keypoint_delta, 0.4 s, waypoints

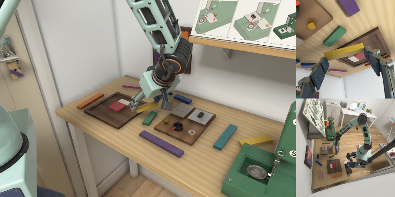R -21 390 637, -29 79 55, -87 3 -50, 83. Base. Camera 1248, -2 51 86, 100 3 0

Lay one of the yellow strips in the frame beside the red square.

R470534581418483504468478460 B500500500
